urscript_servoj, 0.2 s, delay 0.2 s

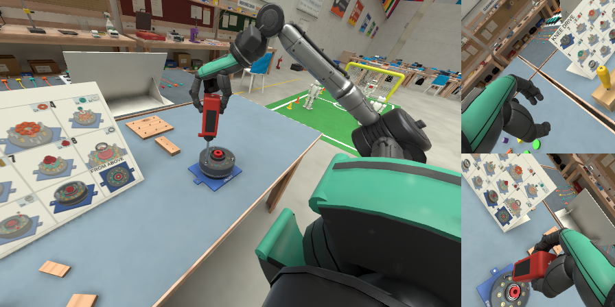R joints 109 95 -70 115 105 -79 -4, 435 -371 1057, -1 0 -100, 89 45 -1, 34, tips 4 19 123, 24 66 124, 8 71 125, -10 44 56, -22 42 51. L joints 107 112 -58 115 115 -78 -10, 372 433 1121, 17 -6 -98, -92 34 -18, 40, tips 15 -19 125, 23 -75 126, 6 -74 125, -10 -41 66, -21 -39 60. Torso joints 183. Base. Head -50 31. Camera 146 -69 1240, 43 -66 -61, -76 -64 16
servoj([1.9076, 1.6594, -1.2144, 1.9993, 1.8267, -1.3825, -0.0710]) # right
rq_move(164) # right
set_thumb([0.004, 0.019, 0.123]) # right
set_index([0.024, 0.066, 0.124]) # right
set_middle([0.008, 0.071, 0.125]) # right
set_ring([-0.010, 0.044, 0.056]) # right
set_little([-0.022, 0.042, 0.051]) # right
servoj([1.8684, 1.9565, -1.0074, 2.0136, 2.0115, -1.3555, -0.1821]) # left
rq_move(148) # left
set_thumb([0.015, -0.019, 0.125]) # left
set_index([0.023, -0.075, 0.126]) # left
set_middle([0.006, -0.074, 0.125]) # left
set_ring([-0.010, -0.041, 0.066]) # left
set_little([-0.021, -0.039, 0.060]) # left
set_torso([0.183])
set_base([0.000, 0.000, 0.0000])
set_head([-0.8808, 0.5327])

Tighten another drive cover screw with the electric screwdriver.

servoj([1.9044, 1.6352, -1.2073, 1.9456, 1.9056, -1.4086, -0.2219]) # right
rq_move(202) # right
set_thumb([0.029, 0.063, 0.106]) # right
set_index([0.021, 0.052, 0.119]) # right
set_middle([0.005, 0.050, 0.116]) # right
set_ring([-0.010, 0.043, 0.055]) # right
servoj([1.8691, 1.9586, -1.0090, 2.0123, 2.0132, -1.3551, -0.1853]) # left
set_middle([0.005, -0.074, 0.125]) # left
set_base([0.000, 0.000, -0.0001])
set_head([-0.8789, 0.5326])
